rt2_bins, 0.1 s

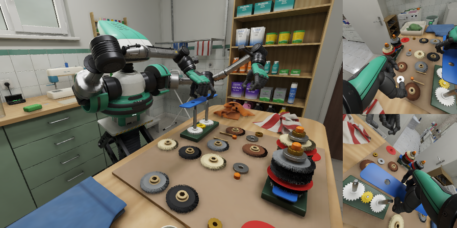R 436 136 203, 1 -3 -100, 100 10 1, 30, tips 17 17 108, 16 79 108, 6 45 62, -10 43 56, -22 42 51. L 566 311 231, -27 -32 -91, -74 67 -1, 24, tips 17 -20 106, 17 -74 108, 6 -44 74, -10 -40 66, -21 -39 60. Base. Camera 859 -482 413, -66 66 -35, 71 70 -3

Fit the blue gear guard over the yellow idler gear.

0 123 137 126 128 128 128 216 128 128 128 128 128 128 128 128 128 128 128 128 128 128 128 128 128 128 128 128 128 191 128 128 128 128 128 128 128 128 128 128 128 128 128 128 128 128 128 128
